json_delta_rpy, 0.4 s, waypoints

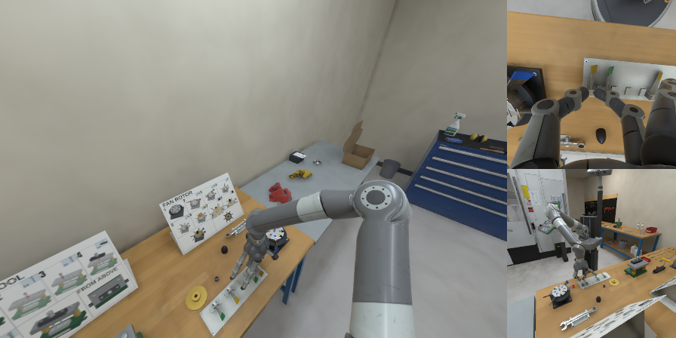R 467 247 76, 0 0 -100, -86 51 0, 8, tips 0 -17 175, 30 120 161, 0 15 178, -30 125 157. Base. Camera 28 175 879, 82 17 -54, 20 -98 0

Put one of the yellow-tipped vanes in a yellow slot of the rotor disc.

{"arm": {"position": {"x": -0.2, "y": 0.3, "z": -38.0}, "rotation": {"roll": 0.1, "pitch": 0.2, "yaw": 0.7}, "thumb": {"thumb_x": 0.0, "thumb_y": 0.6, "thumb_z": -0.1}, "index": {"index_x": 0.0, "index_y": 4.1, "index_z": -3.9}, "middle": {"middle_x": 0.0, "middle_y": -0.4, "middle_z": -0.1}, "ring": {"ring_x": 0.0, "ring_y": 0.1, "ring_z": -0.1}}}
